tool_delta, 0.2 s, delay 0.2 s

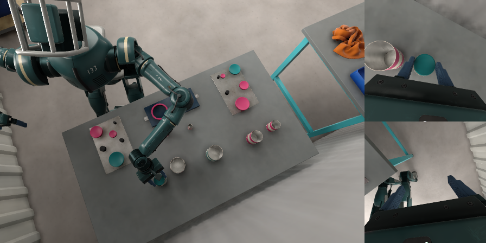R -823 978 235, 0 100 0, -100 0 -9, 110. L -109 1033 -16, 33 85 -41, -78 0 -62, 53. Base. Camera 1146, 0 97 26, 100 0 0

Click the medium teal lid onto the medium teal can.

R500500500 L493500511500500500490 B500500500
